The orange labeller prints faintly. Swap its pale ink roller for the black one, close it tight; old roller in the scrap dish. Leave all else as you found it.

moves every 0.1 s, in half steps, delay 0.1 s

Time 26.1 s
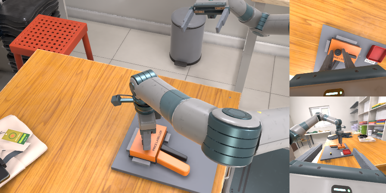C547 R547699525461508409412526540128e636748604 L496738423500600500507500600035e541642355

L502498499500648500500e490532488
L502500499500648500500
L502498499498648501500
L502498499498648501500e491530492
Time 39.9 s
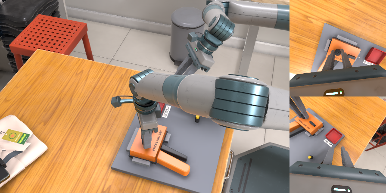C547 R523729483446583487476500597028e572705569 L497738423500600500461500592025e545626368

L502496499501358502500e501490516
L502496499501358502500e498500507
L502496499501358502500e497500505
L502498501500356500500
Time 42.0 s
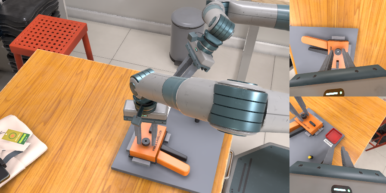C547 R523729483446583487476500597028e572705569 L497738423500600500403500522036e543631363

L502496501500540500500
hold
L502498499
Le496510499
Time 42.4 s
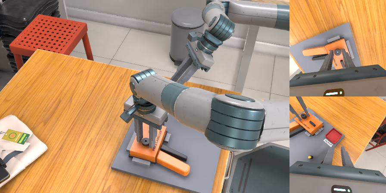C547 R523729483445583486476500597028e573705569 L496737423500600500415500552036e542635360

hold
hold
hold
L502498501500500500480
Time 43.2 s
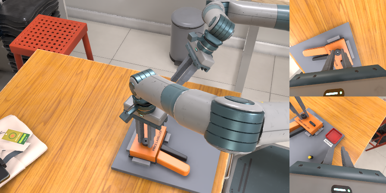C547 R523729483446583487476500597028e572705569 L496738423500600500415500553026e542636359

L502496501501464502500
L502496501500452500500
L502496501500460500500
hold
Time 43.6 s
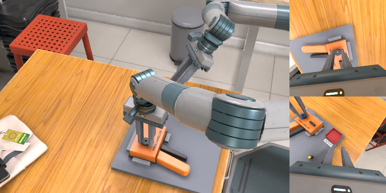C547 R523729483446583487476500597028e572705569 L496737423500600500408500538026e543634360

hold
hold
hold
hold
L502484501
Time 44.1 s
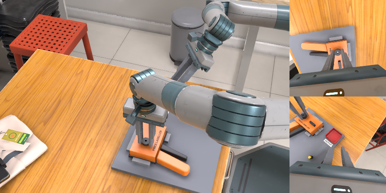C547 R523729483446583487476500597028e572705569 L496737423500600500405500532026e543633361

L504470501500502500500
L514456504500510500500
L528454509500520500500
L541466513500532500500e511494488
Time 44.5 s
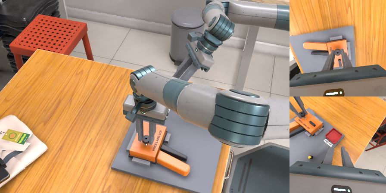C547 R523729483446583487476500597028e572705569 L497733423500600500406500534026e544632360

L551480516500540500500e507500488
L556492519500546500500e503504489
L560498520500548500500e502504491
L560502520500550500500e502504493
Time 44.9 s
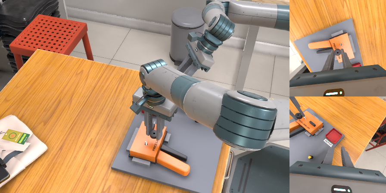C547 R523729483446583486476500597028e572705569 L504730425499600500415499553026e546631358

L562502519499550498500e500506494
L562502519499550498500
L562502519499550498500
L560504520500550500500
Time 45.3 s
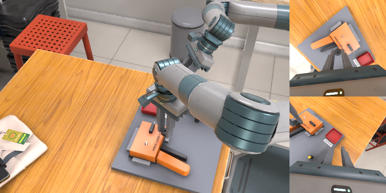C547 R523729483446583487476500597028e572705569 L515731429500600500435500576026e547631357

L560504520500550500500
L560504520500550500500
L560510520500548500500
L556526519500544500500
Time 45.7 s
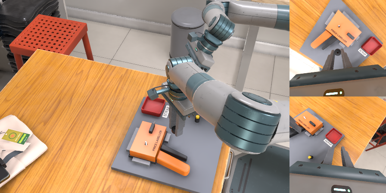C547 R523729483446583487476500597028e572705569 L523732431499600500457500590026e547631357

L549546517499538498500e473522514
L534566511499526498500
L521576506
L511568503502506499500
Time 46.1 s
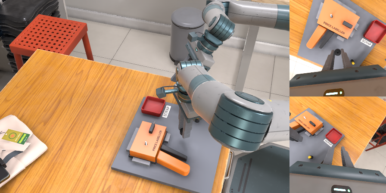C547 R523729483446583487476500597028e572705569 L529741433500600499473501596026e543634360

L504552501
L504530501
hold
hold
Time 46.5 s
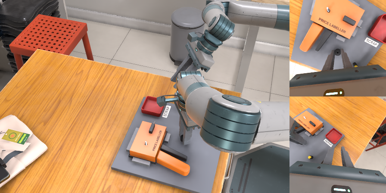C547 R523729483446583487476500597028e572705569 L530747433500600500473500596026e541637361

hold
hold
L502500501500500500518
hold
hold
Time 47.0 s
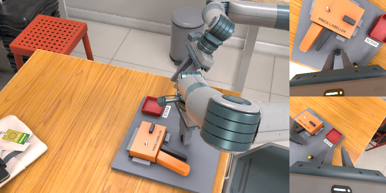C547 R523729483446583487476500597028e572705569 L530748433500600500474500596030e540637361

hold
L502490499
L502476499
L498454501499502502500
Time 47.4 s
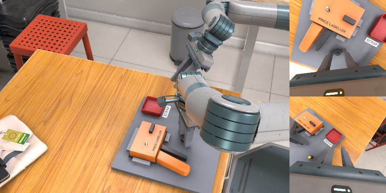C547 R523729483446583487476500597028e572705569 L530747433500600500474500596043e540637361

L494432502500506506500
L484424503500514515503
L474430503500520523500e529474485
L466446504500526529500e523482487
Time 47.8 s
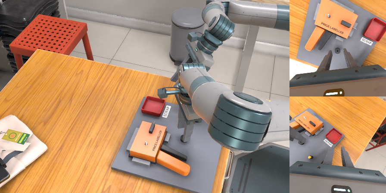C547 R523729483446583486476500597028e572705569 L527737434494600501479498598046e546632358

L459460504499530534500
L456468507500532535500
L456472507500534535500
L456472507501534537504
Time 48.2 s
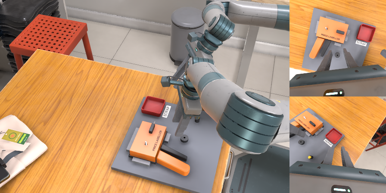C547 R523729483446583486476500597028e572705569 L522732434479598503493496600046e548630356

L456474507501534537500
L456474507501534537500
L457474509501532537500
L455474509501532537503
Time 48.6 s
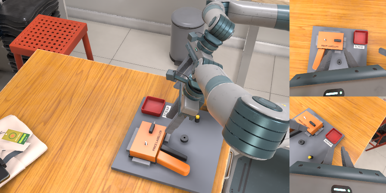C547 R523729483446583486476500597028e572705569 L514728435460591510515496599050e551631352

L453478510501532537500
L453488510501528531500
L457502510
L467510510501510510500
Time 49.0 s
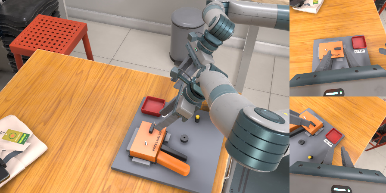C547 R523729483446583486476500597028e572705569 L507726436448584516529499596053e551633349

L481510508
hold
hold
hold
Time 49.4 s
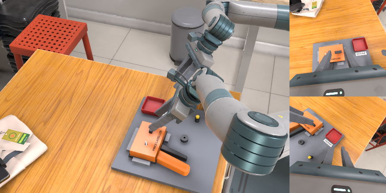C547 R523729483446583487476500597028e572705569 L504727437446582518532500595053e550636349

hold
L495510504499500502500
L489522505
L483536507
L481544508
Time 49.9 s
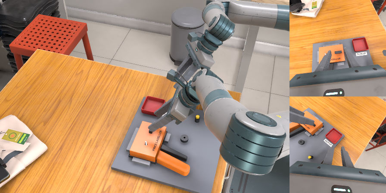C547 R523729483446583487476500597028e572705569 L503729438445582518532500595053e548637350

L487544506
L495538504
L499526502
hold
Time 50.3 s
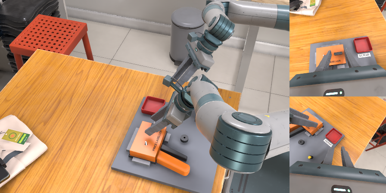C547 R523729483446583487476500597028e572705569 L500736438445582518532500595053e544641352

L502504501
hold
hold
L502498501500500500470
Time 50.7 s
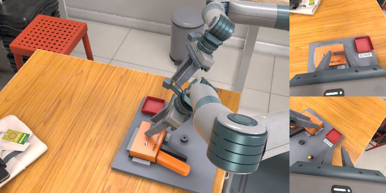C547 R523729483446583487476500597028e572705569 L500738439445582518532500595053e543641352

hold
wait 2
L502496501
L502486501
L502474501
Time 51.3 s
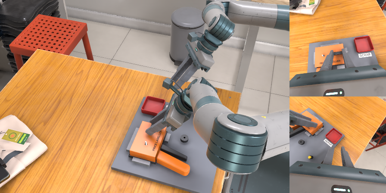C547 R523729483446583487476500597028e572705569 L500738439445582518532500595035e543641352

L502454501
R502498499 L502438499
R496498487500498500500 L499422488
R489498468500494500500 L494418471
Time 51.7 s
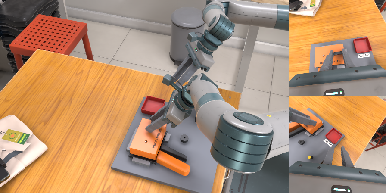C547 R523729483446583487476500597028e572705569 L500733439445582518532500595035e546639351

R475498436499490502500 L482434439
R462498407499486504500 L473460406
R453498382497482505500 L463480382
R447496370497480505500 L460492370
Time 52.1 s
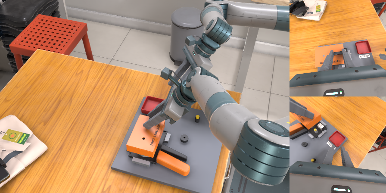C547 R518729473446582483471500596028e568704560 L497722429445582518532500595035e557641337

R444496366497480505500 L461496366
R444496366497480505500 L461498368
R445502370497482505500 L462498369
R450510379497484505500 L464500377
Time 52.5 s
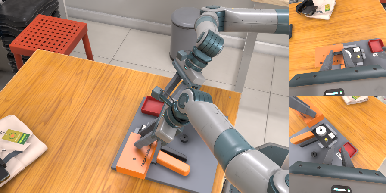C547 R509729452446581477461500592028e563703544 L490721408445582519532500595035e568659320

R460518405497488505500 L471500400
R470522434 L479500427
R483518463 L488498458
L496496478
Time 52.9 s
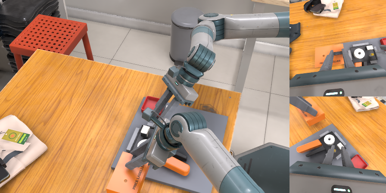C547 R503732438447580473455500589028e561704534 L485722393445582519532500595035e573676313

hold
hold
hold
hold
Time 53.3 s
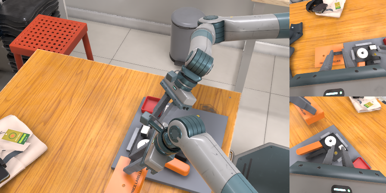C547 R502733437446580473455500589028e561704533 L484722391445582518532500595035e573678313

R504506501
R506514500
R509526502
R511534501
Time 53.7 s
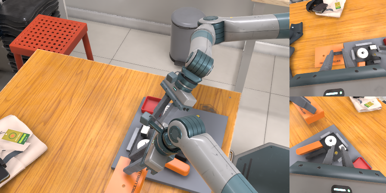C547 R502734436446580473455500589028e561705533 L484722391445582518532500595035e573678313

R511534501
R510530499
R508518500
hold
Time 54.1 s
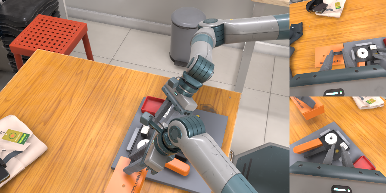C547 R503740436446580473455500589028e562709534 L484722391445582518532500595035e573678313

hold
hold
hold
R502498501500500500472
hold
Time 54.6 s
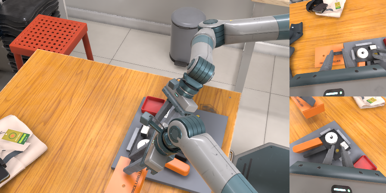C547 R504740436446580473455500589028e562709534 L484722391445582518532500595035e573678313

hold
hold
R502496501
R502484501
R502468501
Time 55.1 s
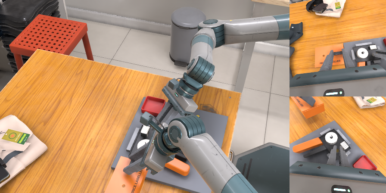C547 R504740436446580473455500589011e562709534 L484722391445582518532500595035e573678313

R501448504
R501436512501502502500
R498442544501508502500
R496458585500514500500
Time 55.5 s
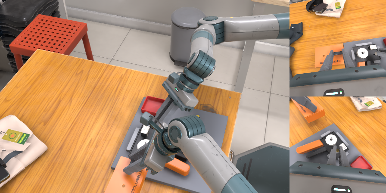C547 R503733437446580473455500589011e561706534 L484722391445582518532500595035e573678313

R494476621500518500500
R493488640500520500500
R492500644500522500500
R492512636500522500500
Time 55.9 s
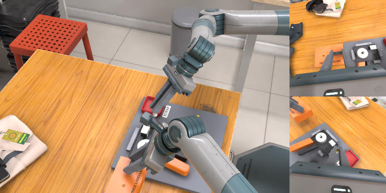C547 R502730457443579479465500594011e564704548 L484721391445582518532500595035e573678313

R494536602
R498556563
R501560531502504499500
R501550512
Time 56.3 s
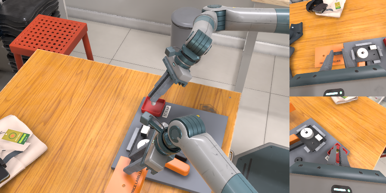C547 R501735470442580482471500596011e567707557 L484721391445582518532500595035e573678313

R503530503
hold
R502504501
hold
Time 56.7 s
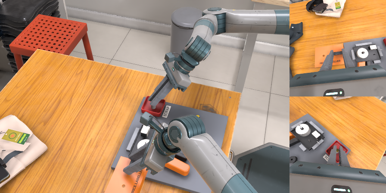C547 R501740470442580483472500596011e568711558 L484722391445582518532500595035e573678313

hold
R502498501500500500517
hold
R502498501
hold
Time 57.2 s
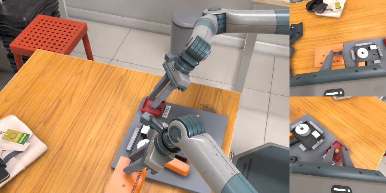C547 R501741470442580483472500596028e569711558 L484722391445582518532500595035e573678313

R505490503
R512478505
R529466500
R555458488499496498500
R581460470501490498500
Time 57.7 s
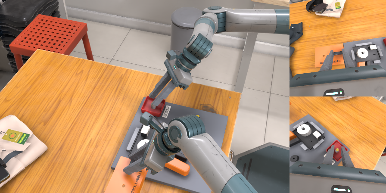C547 R503738471442580483472500596028e568710558 L484722391445582518532500595035e573678313

R602472451501484496500
R615486437503482495500
R621494429502480493500
R623500431502480493500
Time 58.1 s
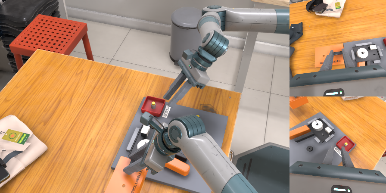C547 R518734463445581479464500593028e567708557 L484722391445582518532500595035e573678313

R623502437502480493500
R610506455503484495500
R586510481e496500485
R558512498e499496504
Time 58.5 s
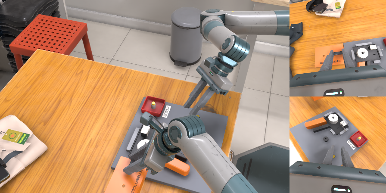C547 R536734454449583475456500590028e565708550 L484722391445582518532500595035e573678313

R531508508e501494512
Re501494510
hold
hold
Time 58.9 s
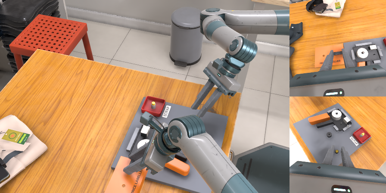C547 R541736454450583475454500589028e565707550 L484722391445582518532500595035e573678313

hold
R502510499
R502522499
R502532499500498500500
R500532500
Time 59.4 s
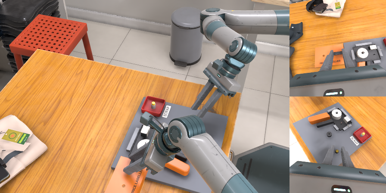C547 R541737454450583475454500589028e565708551 L484722391445582518532500595035e573678313

R502524499
hold
hold
R502500501
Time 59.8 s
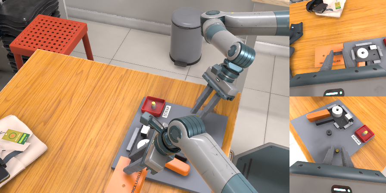C547 R541741454451583474454500589028e566711551 L484722391445582518532500595035e573678313

hold
hold
R502498501500500500472
hold
hold
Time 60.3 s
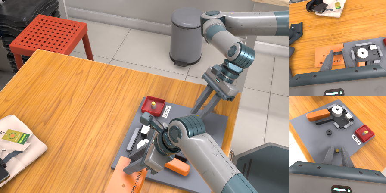C547 R541742454451583474454500589011e566711551 L484722391445582518532500595035e573678313

hold
R502490501
R502476501
R498456499
R490434495
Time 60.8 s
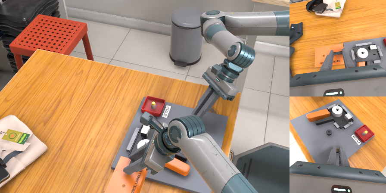C547 R541740454451583474454500589011e566709551 L484722391445582518532500595035e573678313

R468430484
R437444469
R410466455500502500500
R391482447
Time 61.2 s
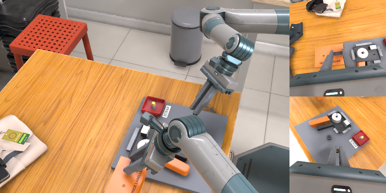C547 R537732452451583475454500589011e564704549 L484721391445582518532500595035e573678313

R381492443
R379496442
R384500444
R394508450
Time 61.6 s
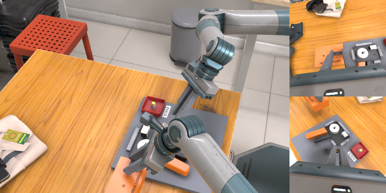C547 R519730443452584475454500589011e561700540 L484722391445582518532500595035e573678313

R418516461
R449526475
R476526488499502502500
R493520496
